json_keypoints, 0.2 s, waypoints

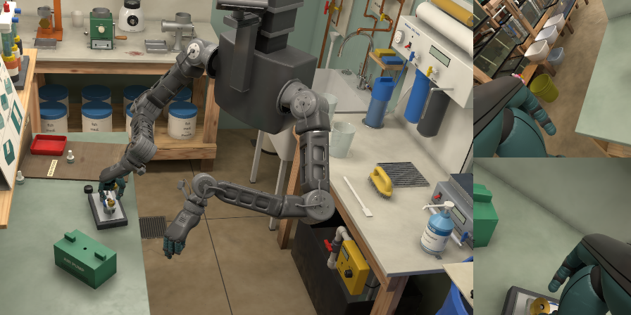R 494 -191 129, 0 -1 -100, 76 -65 0, 16, tips 15 25 124, 15 69 125, 6 43 74, -10 40 65. L 553 202 188, 1 1 -100, -98 -18 -1, 16, tips 15 -25 124, 15 -69 126, 7 -43 74, -10 -40 66. Base. Camera 1422 1078 1342, -66 -52 -54, -68 73 12
{"right": {"points": [494.2, -189.9, 248.7, 479.9, -178.7, 128.7, 507.6, -202.3, 128.7], "thumb": [15.2, 24.7, 124.1], "index": [15.1, 69.3, 125.3], "middle": [6.5, 43.0, 74.1], "ring": [-10.0, 40.4, 65.5]}, "left": {"points": [552.6, 201.1, 307.8, 535.7, 198.7, 187.7, 570.8, 205.0, 188.0], "thumb": [14.6, -25.3, 124.3], "index": [15.0, -68.6, 125.6], "middle": [6.6, -43.1, 73.9], "ring": [-9.7, -40.1, 66.0]}, "base": [0.0, 0.0, 0.000]}

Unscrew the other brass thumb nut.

{"right": {"points": [493.4, -189.9, 227.0, 479.4, -178.7, 106.9, 507.7, -202.8, 107.1], "thumb": [15.3, 25.1, 124.2], "index": [15.1, 69.0, 125.3], "middle": [6.4, 43.3, 73.7], "ring": [-10.1, 40.8, 64.6]}, "left": {"points": [553.1, 200.9, 308.1, 536.2, 198.4, 188.0, 571.4, 204.8, 188.2], "thumb": [14.6, -25.4, 124.3], "index": [14.9, -68.9, 125.6], "middle": [5.7, -43.0, 74.0], "ring": [-9.8, -40.1, 66.1]}, "base": [0.1, 0.3, 0.000]}
